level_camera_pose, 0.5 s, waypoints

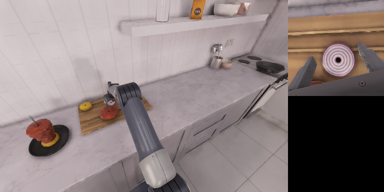R -277 649 742, -36 82 44, 74 -4 67, 80. Base. Camera 701, 0 63 77, 100 0 0
R431662436464582544574496567080 B500500500

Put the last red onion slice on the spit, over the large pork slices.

R431667435464582544574496567074
